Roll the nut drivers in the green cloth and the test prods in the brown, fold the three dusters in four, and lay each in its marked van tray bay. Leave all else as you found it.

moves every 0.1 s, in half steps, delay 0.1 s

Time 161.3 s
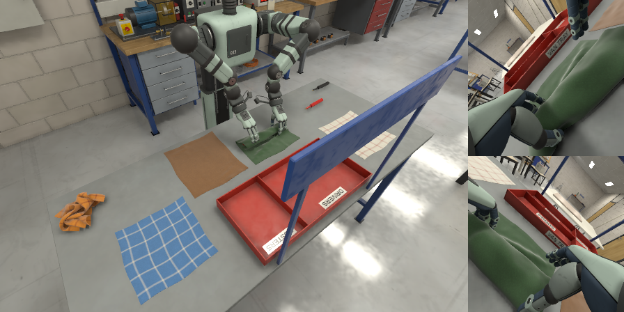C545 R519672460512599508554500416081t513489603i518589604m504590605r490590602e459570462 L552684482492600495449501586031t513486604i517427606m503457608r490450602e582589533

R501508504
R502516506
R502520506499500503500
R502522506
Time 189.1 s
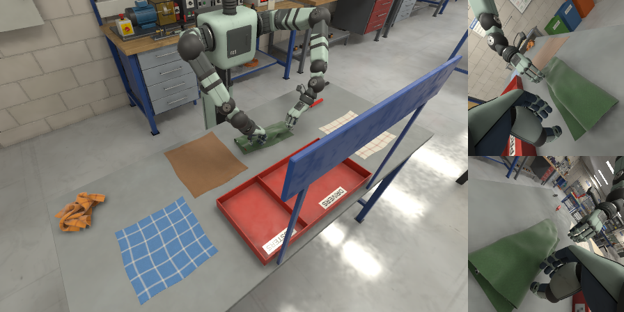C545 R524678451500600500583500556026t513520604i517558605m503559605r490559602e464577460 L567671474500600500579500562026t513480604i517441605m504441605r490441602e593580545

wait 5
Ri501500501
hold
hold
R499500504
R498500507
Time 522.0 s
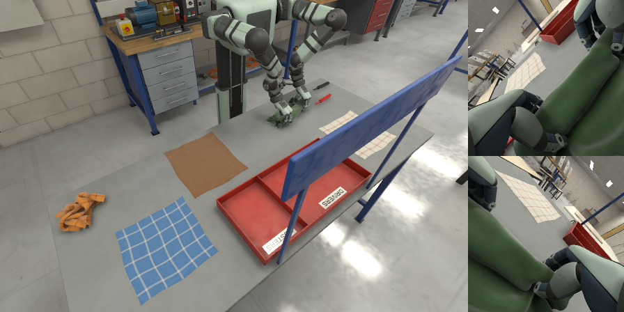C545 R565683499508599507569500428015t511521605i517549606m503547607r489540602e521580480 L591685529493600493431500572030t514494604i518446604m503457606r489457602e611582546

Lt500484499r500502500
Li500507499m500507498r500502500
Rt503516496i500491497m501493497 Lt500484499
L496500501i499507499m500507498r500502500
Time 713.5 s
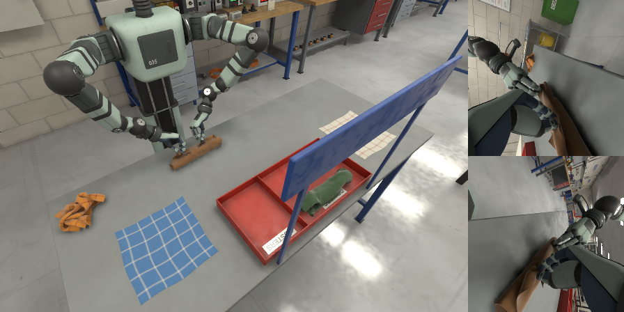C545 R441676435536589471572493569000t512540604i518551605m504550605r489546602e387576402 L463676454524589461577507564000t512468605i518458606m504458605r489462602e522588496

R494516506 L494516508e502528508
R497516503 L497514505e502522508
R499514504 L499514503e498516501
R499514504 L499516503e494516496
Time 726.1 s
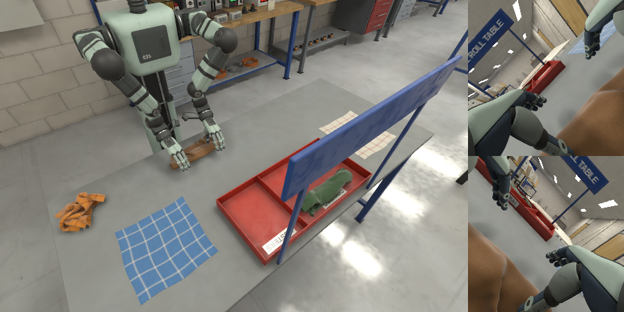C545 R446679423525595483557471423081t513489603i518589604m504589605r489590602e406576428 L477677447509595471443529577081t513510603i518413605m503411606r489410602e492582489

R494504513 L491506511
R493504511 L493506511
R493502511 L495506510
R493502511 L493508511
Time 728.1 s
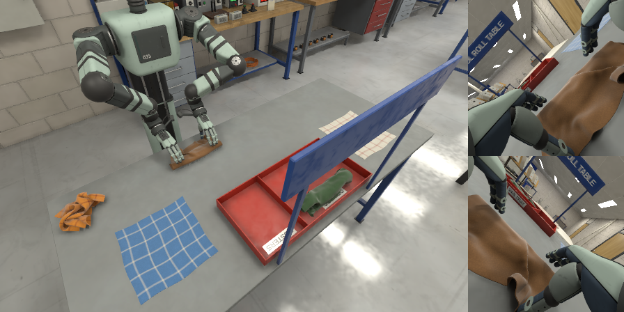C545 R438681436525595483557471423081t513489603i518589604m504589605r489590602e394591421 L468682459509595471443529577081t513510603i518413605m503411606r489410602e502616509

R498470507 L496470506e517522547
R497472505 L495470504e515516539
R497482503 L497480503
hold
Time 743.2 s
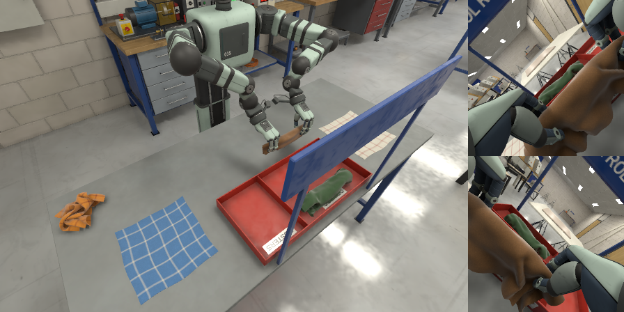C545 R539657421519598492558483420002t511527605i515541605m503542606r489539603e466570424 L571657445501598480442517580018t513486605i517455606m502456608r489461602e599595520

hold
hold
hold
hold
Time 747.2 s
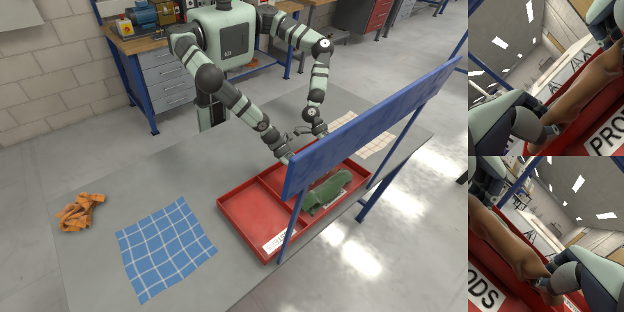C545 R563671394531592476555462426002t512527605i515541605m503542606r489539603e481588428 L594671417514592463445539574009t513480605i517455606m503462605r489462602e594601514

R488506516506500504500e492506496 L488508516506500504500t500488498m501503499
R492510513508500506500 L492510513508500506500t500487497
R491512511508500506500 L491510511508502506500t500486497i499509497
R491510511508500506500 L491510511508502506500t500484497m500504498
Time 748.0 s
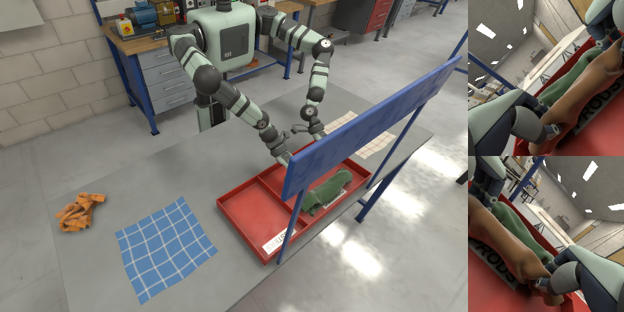C545 R559676399524596486557474422002t511527605i515541605m503542606r489539603e480589427 L591676422506596473443525578008t514479605i518454606m504462606r489462602e595602515

R493510511511500507500 L490510509511500507500
R492510509511500507500 L492510509509500508500
R492510509509500508500 L492510509509500508500
R493510511509500508500 L492508509509500508500
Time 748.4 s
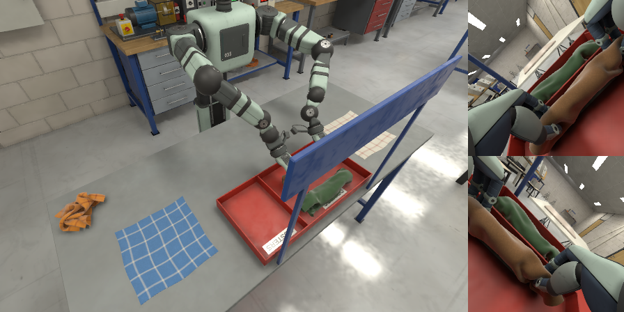C545 R558679401518598494558484420002t512527605i515541605m503541606r489539603e480589427 L589679425501598481442516579008t514479605i519454606m505462606r489462602e594603514

hold
L497500505
L499500503502502499500
hold
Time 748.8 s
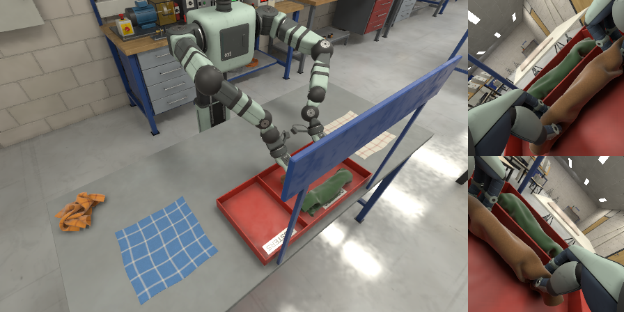C545 R557680402516599497559488420002t511527605i515541605m503541606r489539603e481589428 L588680425498599484441512580008t514478605i519454606m505462605r489462602e594603514

L499498503
hold
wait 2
R497500503
R497504505503500501500 L497500503503500501500
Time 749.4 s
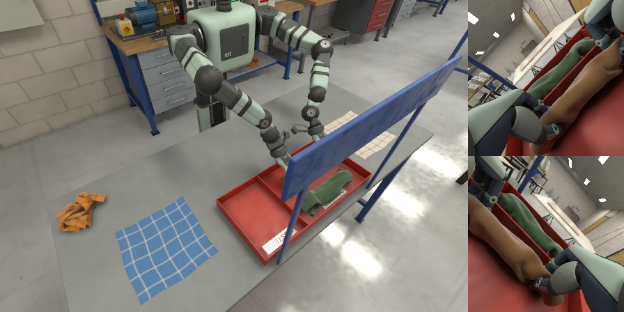C545 R557680402516599497559488420002t511527605i515541605m503541606r489539603e481589428 L589680425498599485442511580008t514478605i519454606m505462605r489462602e594602513

R496506506505500503500 L496500506503500503500
R496504506505500503500 L496500506503500503500
R496504506505500503500 L496502506505500503500
R496504506506500504500 L496502506505500503500
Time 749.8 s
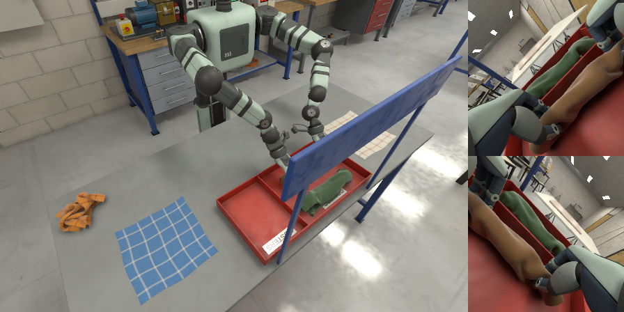C545 R556681403514599500559492420002t512527605i515541605m503541606r489539603e481590428 L588680426496599487441508580008t514478605i519454606m505462605r489462602e594602513

R494506508 L494502506503500503500
R494506508503500503500 L494502508505500503500
R496504506503500503500
R498498501500500500500 L500498500498500501500
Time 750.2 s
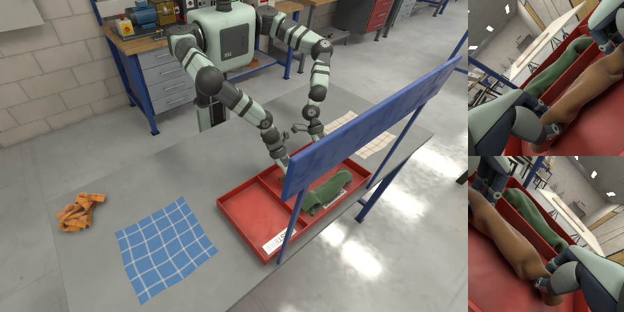C545 R556683404511599503559496420002t512527605i515541605m503541606r489539603e481590428 L587681427494599490441505580007t514478605i519454606m505462605r489462602e593602512

L500500500497500499500
hold
hold
hold
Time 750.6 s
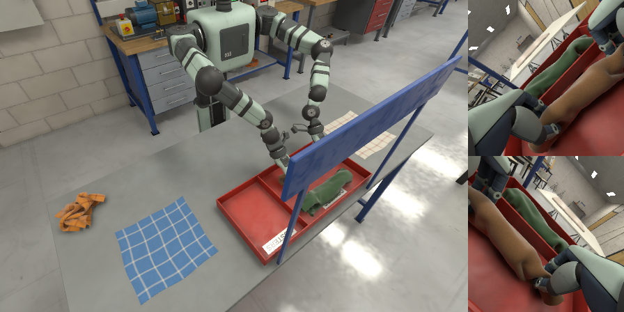C545 R556683404511599503559495420002t512527605i515541605m503541606r489539603e481590428 L587681427495599489441506580006t513477604i518455606m505463605r489462602e593602513

hold
R497500505 L497504505m499503498
R496502508t502511496i502496498m500502499r499506500 L496504508t500491498i499503499m499495501r499493501
R496502506t501498498i502510501m500509499r499515501 L496504508t500503500i499487501m499478503r498481501
Rt501489499i502520501m500519501r499520500 Lt499512500i499481500m500472501r498471501
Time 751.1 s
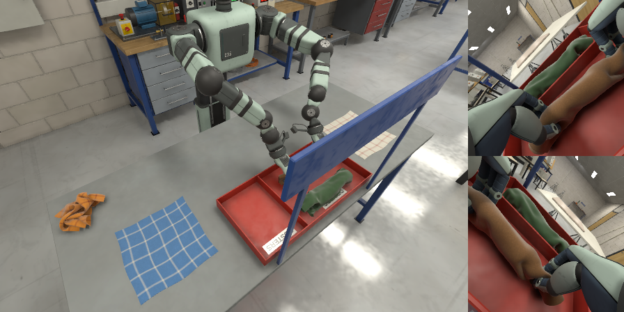C545 R555683405511599503559495420002t512527605i515541605m503542606r489539603e481590428 L587681427495599489441506580006t513476604i518454606m503462605r489460603e593602513

Rt501487499i501522500m501516500r500520500 Lt499515500i499479498m500475499r500477499
Rt500489500i501516499m501512500r501512499 Lt499513500m500487498r502487498
Rt500496500i501508499m500507499r501507499 Lt500506500i500493499m500494499r502495499
Ri500503500 Lt500501500
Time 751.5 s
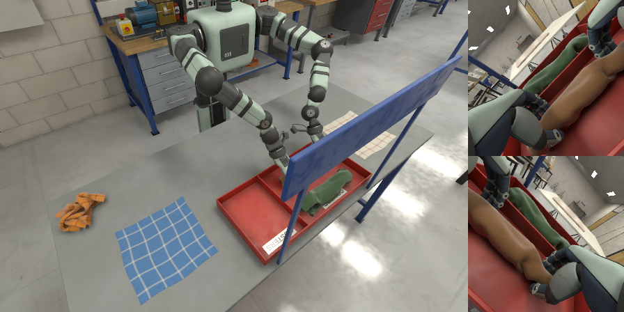C545 R555683405511599503559495420033t513515604i518562605m504560605r489562603e481590428 L587682428495599489441506580045t512490604i517432605m503433605r489433602e593602513

hold
Lm500499500
Li500501500
hold
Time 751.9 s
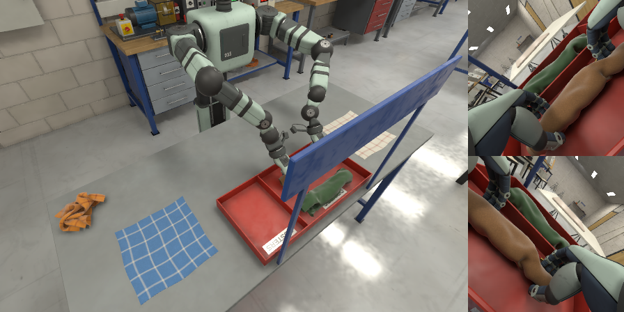C545 R555683405511599503559495420036t513515604i517564605m503564605r489564602e481590428 L587681428495599489441506580046t513490604i517431606m503432605r489431603e593602513

hold
hold
R499488503 L498488501
R499478503 L498478501
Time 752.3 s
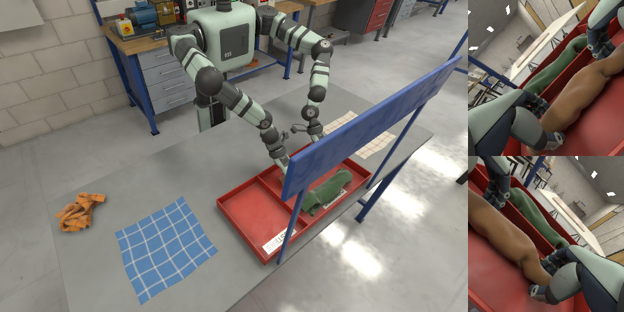C545 R555683405511599503559495420036t513515604i517564605m503564605r489564602e481590428 L587681428495599489441506580046t513490604i517432606m503431605r489431603e593602513

R498474501 L499474503
R496476501 L497476505
R496474501 L499476503
R496474501 L501476502
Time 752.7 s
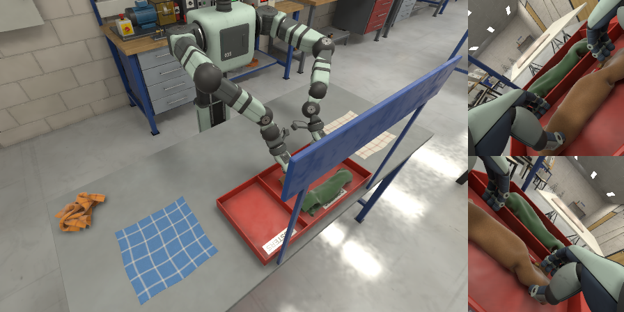C545 R555678405511599502559495420036t513515604i517564605m503564605r489564602e480586427 L587676428495599489441506580046t512490604i517432606m503431605r489431603e595599514

R498472501 L501476504
R498472501 L502476506
R496472501 L503474503
R494470502 L502474506
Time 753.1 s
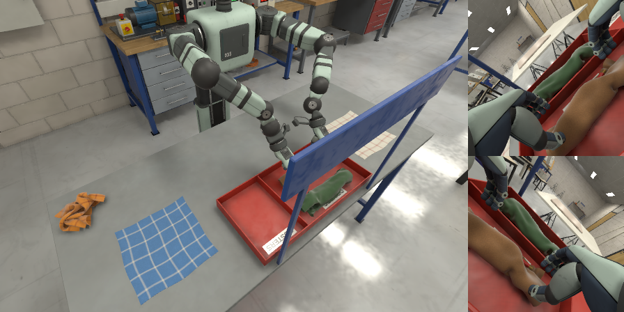C545 R555673405511599502559495420036t513515604i517564605m503564605r489564602e479582427 L588672428495599489441506580046t512490604i517432606m503431605r489431603e596597514

R487468506 L504470518
R480460511 L508462531
R475458512 L510458537e523484532
R475462512 L509460535
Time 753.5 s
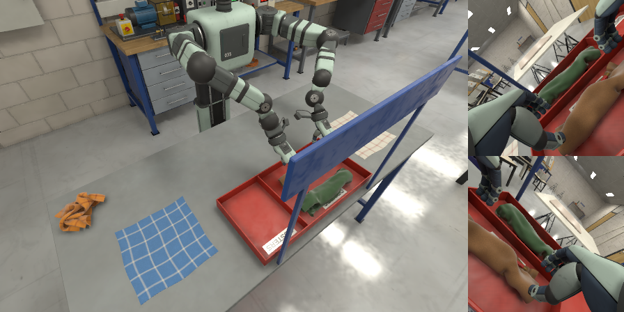C545 R552666405511599503559495420036t513515604i517564605m503564605r489564602e475577426 L589665432495599489441506580046t513490604i517432606m503431605r489431603e599593518

R483476507 L505476522
L501492508
hold
hold
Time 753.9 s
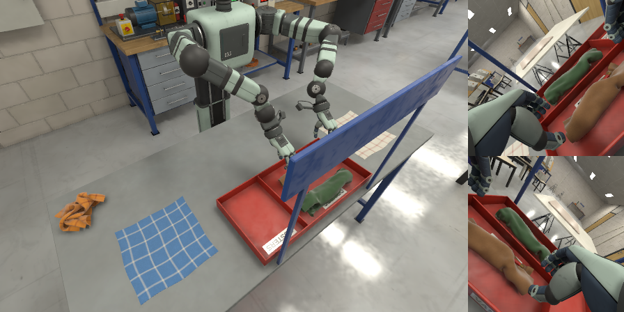C545 R549660407511599502560495420036t513515604i517564605m503564605r489564602e472573425 L590660436495599489441506580046t512490604i517432606m503431605r489431603e601591522

hold
hold
R497496503
R497498503
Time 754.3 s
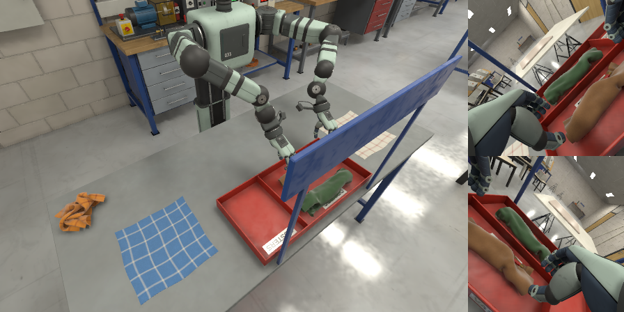C545 R549661407511599503560495420036t513515604i517564605m503564605r489564602e472573425 L590660436495599489441506580046t512490604i517432606m503431605r489431603e601591522

hold
hold
hold
R512498477503500501500 L510500478500502500500
R525498454 L523500455501504502500
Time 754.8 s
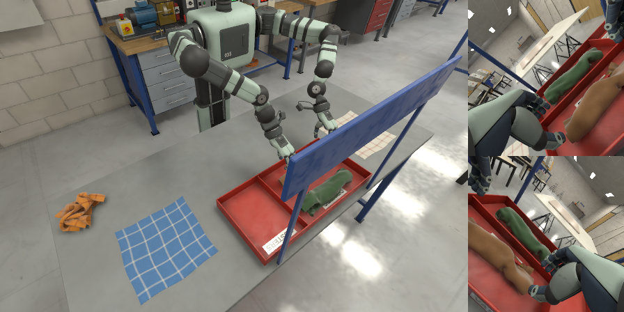C545 R549661407511599503559495420036t513515604i517564605m503564605r489564602e472573425 L590660436495599489441506580046t512490604i517432606m503431605r489431603e601591522

R530502444 L528500445503506501500
R528502445503500501500e530528507 L529500446503506501500
R530498444 L527500447503504501500
R529498446501498502500 L526500450503504501500
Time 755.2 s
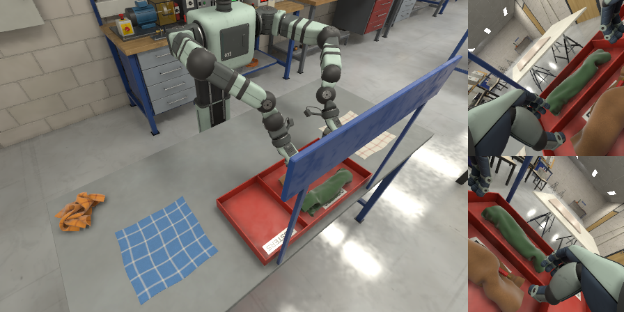C545 R556661394510599505559498420036t513515604i517564605m503564605r489564602e479578427 L597661424493599492444503583046t512490604i517432606m503431605r489431603e595590512

R530500448501498502500 L526500450500504500500
R528500449 L528500451500504500500
R524500458500500500500 L523500461503504501500
R515498470500500500500 L514500472
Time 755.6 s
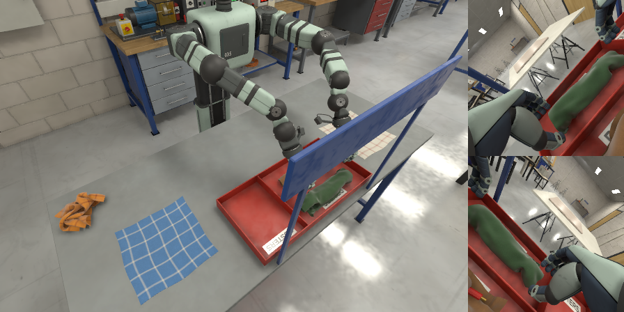C545 R562661384509599506560499420036t513515604i517564605m503564605r489564602e487583431 L603661413492599493446502584046t512490604i517432606m503431605r489431603e588591504

R510500474 L512504477500502500500
R510498478500500500500e553560548 L510500480500502500500
R508494491e543548541 L505494490
Re520526523 L498492501499500498500
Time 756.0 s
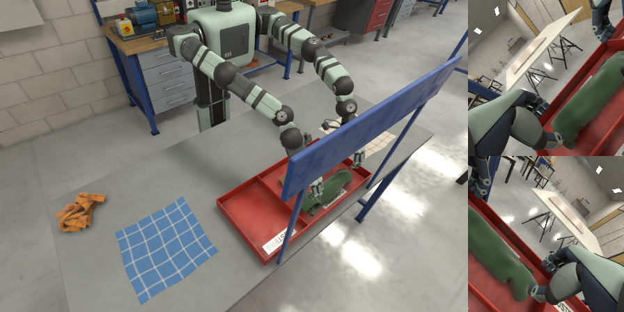C545 R566662376508599507560501420036t513515604i517564605m503564605r489564602e496592438 L607662407490599495448500586046t512490604i517432606m503431605r489431603e574594494

hold
hold
R494498506
hold
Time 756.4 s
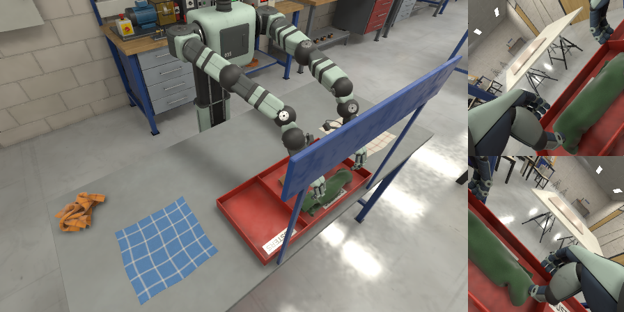C545 R567661376508599507561500420036t513515604i517564605m503564605r489564602e499594441 L607661406491599495448500586046t512490604i517432606m503431605r489431603e570595491

R492498507 L495498510
R489496512 L494498513 B502500500
R486496515 L491496518 B505500500
R485498518 L488496521 B508500500
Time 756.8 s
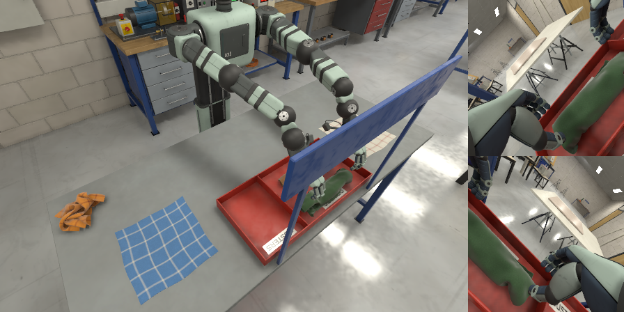C545 R567662376508599507560500420036t513515604i517564605m503564605r489564602e497593439 L607662406491599495448500586046t512490604i517432606m503431605r489431603e573594492

R485500519 L487498523 B511500500
R484498522 L485498524 B513500500
R481498525 L483498525 B513500499
R480498528 L480498528 B514500499
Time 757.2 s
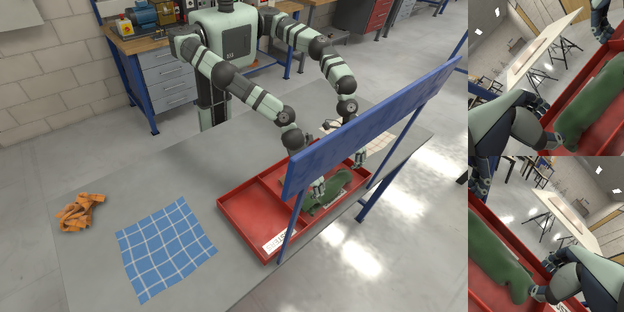C545 R567662376508599506560500420036t513515604i517564605m503564605r489564602e493586429 L607661406491599494448500586046t512490604i517432606m503431605r489431603e586592496

R478496528 L478496530 B515500500
R479498526 L481496527 B514500500
R482498523e492486494 L485498524 B513500500
R485498524 L484498522 B512500500
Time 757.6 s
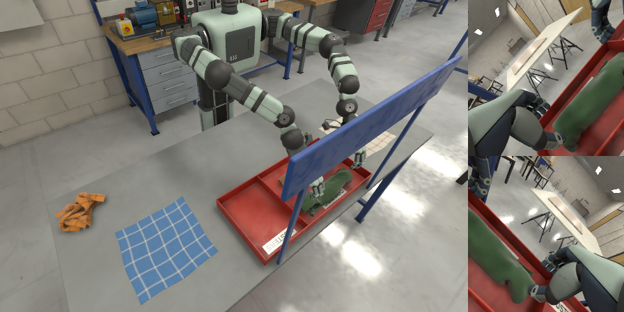C545 R566661376508599506560500420036t513515604i517564605m503564605r489564602e490580419 L606661406491599494448500586046t513490604i517432606m503431605r489431603e598591497

R487496519 L487498519 B511500500
R488500516 L490498516 B508500499
R491498511 L491498511 B505500499
L494498508 B502500500
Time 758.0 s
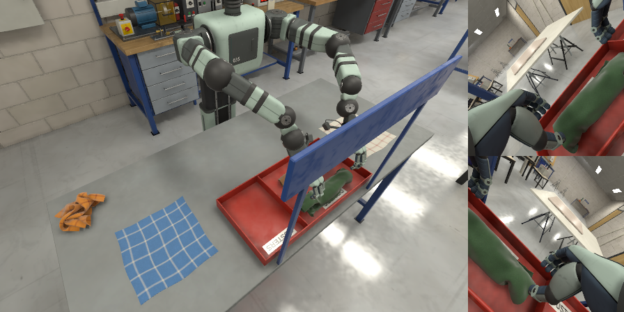C545 R566661376508599506560500420036t513515604i517564605m503564605r489564602e490578415 L606661406491599495448500586046t512490604i517432606m503431605r489431603e602590496

hold
hold
hold
hold
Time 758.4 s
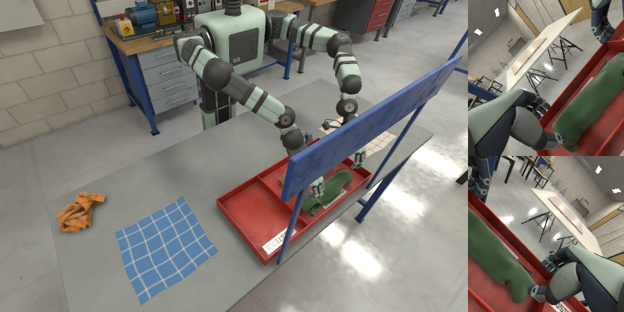C545 R566661376508599506560500420036t513515604i517564605m503564605r489564602e489578415 L606661407491599494448500586046t512490604i517432606m503431605r489431603e602590496

hold
hold
hold
R485496507498490501500 L489498506499514498500t500497500i500502500m500502500r500503500
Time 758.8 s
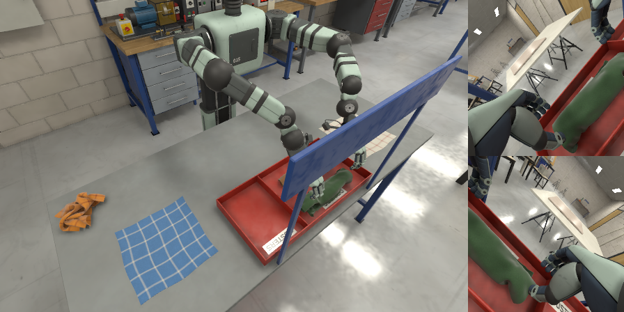C545 R566661376508599507560500420036t513515604i517564605m503564605r489564602e490578415 L606661406491599495449500586046t512490604i517432606m503431605r489431603e602590496

R475496508497478503500 L479500507501528496500t500494500i500506500m500506500r500506500
R469498508495476504500 L475502506502534493500t500490500i500509500m500509500r500509500
R469498508495476504500 L475502506500534494500t500489500i500511500m500511500r500511500
R471498507497476503500 L477502506501534496500t500498500i500502500m500501500r500505499
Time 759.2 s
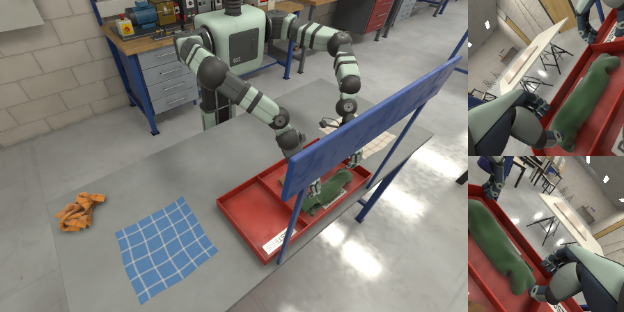C545 R562661377506600505570499428036t513515604i517564605m503564605r489564602e485576413 L603662407494600497464501593036t513485604i517437606m503437605r489437603e603590497

R471496507497474503500 L477502507501534496500t500494499i500504499m500501499r500505499
R471496507495474504500 L477500507500534494500t500501500i500503500m500502500
R471498509497474503500 L477502507502532493500t500497500i500504500m500505500r500502500
R471498509497474503500 L475502508503532495500t500498500
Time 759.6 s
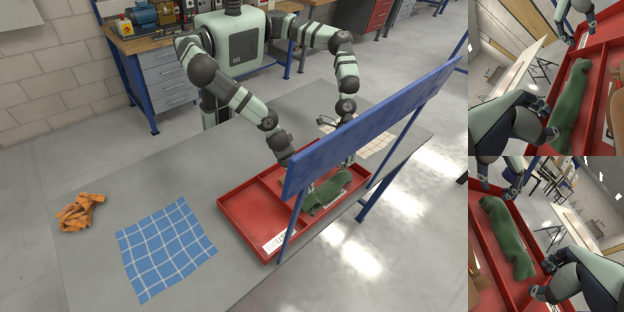C545 R555661379502600502584499445036t513515604i517564605m503564605r489564602e477572411 L598663408498600499492501600023t513479604i517444605m503442605r489444602e604588498

R471498507497476503500 L475502506501534496500i500502500m501500500
R477498507496478501500 L476504504498534494500t501493499i500505499m500501500e494508496
R485498505499480496500 L475506502496532493500t500499500i501500500
R489500504500480494500 L475508500496530493500t500498500i500501500
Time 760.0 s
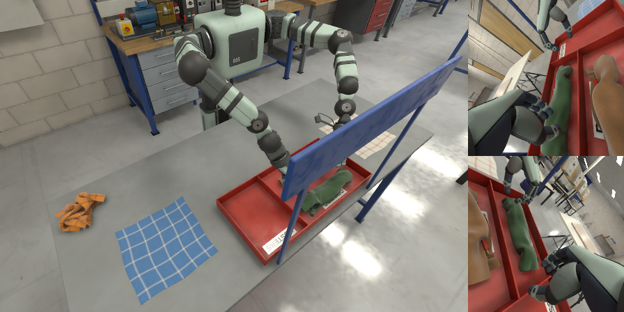C545 R550661380501600500591499459036t513515604i517564605m503564605r489564602e473571410 L593664409501600499514500599018t513476604i517446605m504444605r489445602e603588497

R490502503498480494500 L475508500496530493500t499502501i500498500
R489500504498482494500 L475506500496530493500
R489500504501482496500 L475506500496532493500
R489500506501480496500 L475506500496532493500
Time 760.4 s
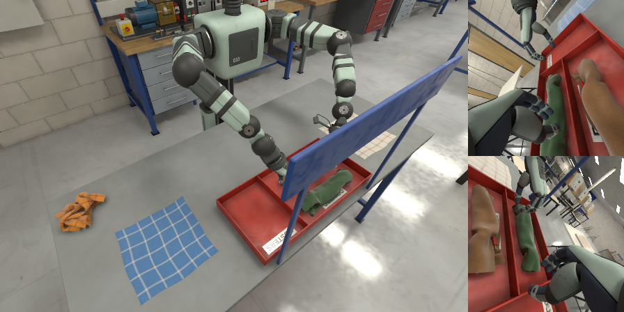C545 R548661380505600499597495475036t513515604i517564605m503564605r489564602e469572409 L588666408506600495540502592018t512476604i518446605m503445605r489445602e602588495

R490500503498480494500 L475506500496530493500
R489500504498480494500 L475506500496530493500
R489500506499480496500 L477506499496532493500
R489500506501482496500 L477506499496532493500
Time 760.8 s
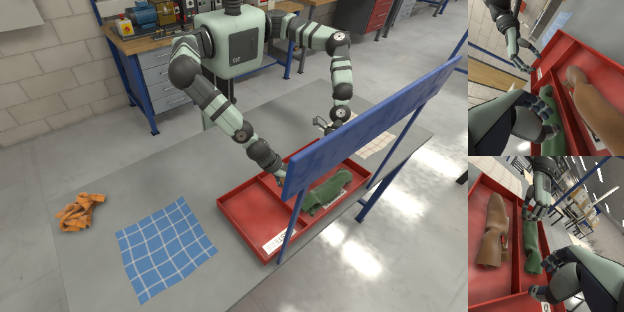C545 R546661380509600500599491490036t513515604i517564605m503564605r489564602e466574408 L582667407510599490560502580018t512476605i518446605m503445605r489445602e599588492

R490500503500482494500 L475506502496530493500
R489502504498480494500e492522496 L475506502496530493500
R489500506498482494500 L477506501496528495500
R493498504501488496500 L485504501497518497500
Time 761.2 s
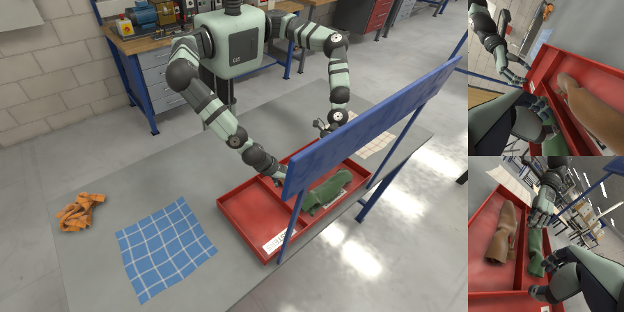C545 R544662380513599500599487503036t513515604i517564605m503564605r489564602e464576408 L578669406512598485576501565018t512476605i518446605m503445605r489445602e597588490

R499498503500496500500
hold
L499498504
hold
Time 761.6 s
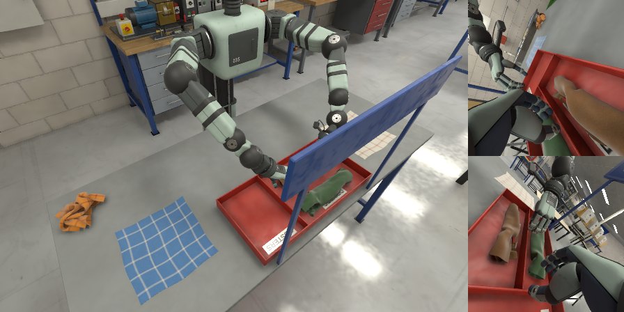C545 R544662381514599501599486507036t513515604i517564605m503564605r489564602e464577408 L576670406512598483581500559018t512476605i518446605m503445605r489445602e595588489

hold
hold
R501498502
hold
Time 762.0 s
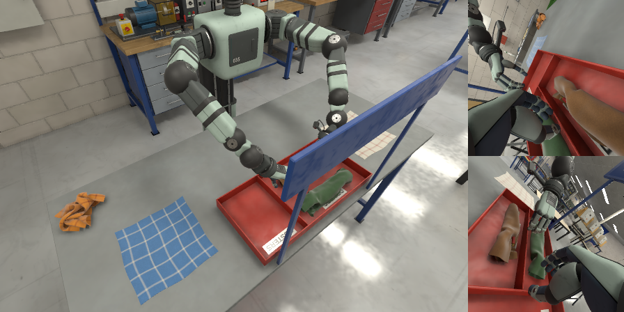C545 R544662381514599501599486507036t513515604i517564605m503564605r489564602e464577408 L576670406512598483581501559018t512476605i518446605m503445605r489445602e595588489

hold
hold
Lm500504499r500505499
Lm500505498r500505498
Lm501505498r500505498
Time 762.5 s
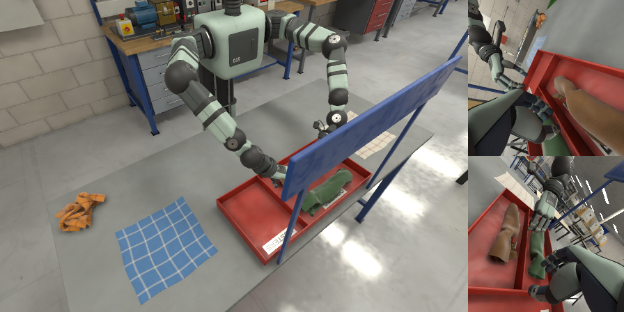C545 R544662381514599501599486507036t513515604i517564605m503564605r489564602e464577408 L576670406512598483581501559017t512476605i518446605m503447605r489447601e595588489

Lm501505498r500505498
Lm501505498r500505498
Lm500505497r500505498
Lm500505497r501505498
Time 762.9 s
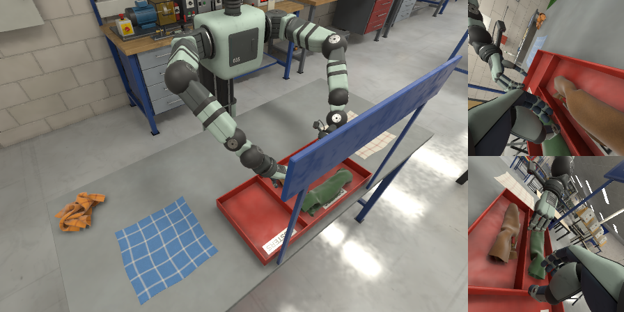C545 R544662381514599501599486507036t513515604i517564605m503564605r489564602e464577408 L576670406512598483581501559014t512476605i518446605m504453602r489453599e595588489

Lm500505497r501505497
Lm500505497r501505497
Lm500505497r501505497
Lm500505497r501505497
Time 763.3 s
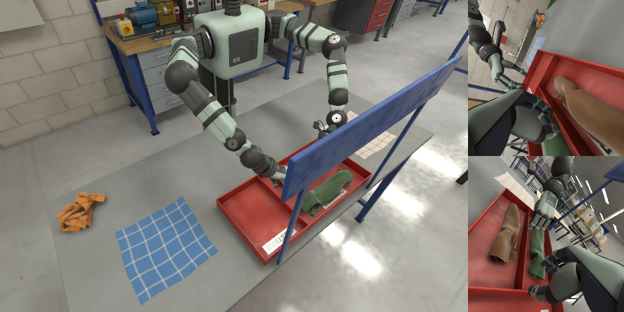C545 R544662381514599501599486507036t513515604i517564605m503564605r489564602e464577408 L576670406512598483581501559010t512476605i518446605m504460598r491460595e595588489

Lm500504497r500504497
Lm500504497r500504497
Lm500504496r500504497
L501498504m500504496r501504497
